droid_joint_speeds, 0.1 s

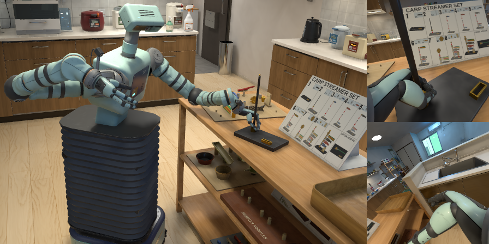R joints -65 53 100 131 128 -56 99, 297 -480 342, 72 57 -39, 53 -82 -21, 81, tips 13 -10 103, 18 89 104, 3 90 105. L joints 56 26 -32 93 35 -98 134, 664 99 38, 43 -42 -80, -69 -72 1, 0, tips 13 -39 101, 20 -40 105, 6 -42 102. Torso joints 167. Base. Camera 748 -1523 732, -24 89 -39, 96 27 3

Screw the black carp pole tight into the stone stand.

[0.00, 0.00, 0.00, 0.00, 0.00, 0.00, 0.00, 0.00, 0.000, 0.000, 0.000, 0.000, 0.000, 0.000, 0.000, 0.000, 0.000, 0.00, 0.00, 0.00, 0.00, 0.00, 0.00, 0.00, 1.00, -0.015, 0.140, 0.072, 0.028, -0.115, 0.047, 0.010, -0.083, 0.035, 0.000, 0.000, 0.000, 0.00]
